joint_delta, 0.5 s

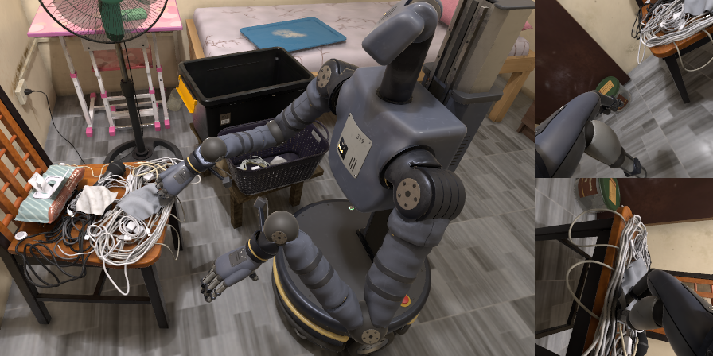R joints 21 27 -29 109 8 -66 -23, 591 -209 473, 48 -46 -75, 69 72 0, 0, tips 14 39 125, 17 53 126, 7 45 63, -10 42 56, -22 42 51. L joints 16 19 -22 132 8 -104 30, 456 160 515, 0 0 -100, -100 0 0, 96, tips 15 12 123, 21 -106 124, 4 -106 125, -13 -107 122, -28 -104 102. Torso joints 301. Camera 540 626 1317, -23 -69 -69, -96 26 6

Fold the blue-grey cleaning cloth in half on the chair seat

R565484489505520401482500t502512496i502489496m500500501r500501500l500500500
